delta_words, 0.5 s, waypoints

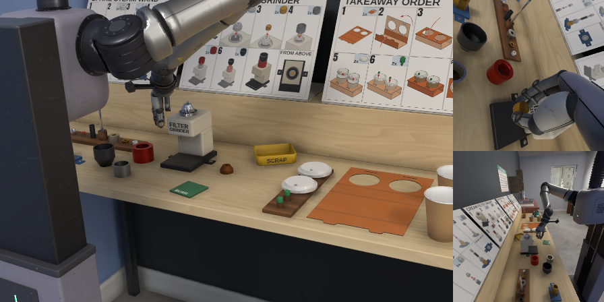R -195 461 1476, 0 100 0, -20 0 98, 11, tips 13 26 104, 20 49 106, 5 50 105, -8 34 49. Base. Camera 603, -2 35 94, 100 5 0

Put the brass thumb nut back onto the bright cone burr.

R right 67 up 52 away 83 cw 11 close 11t501514496i498492497m500493497r500501499 B500500500
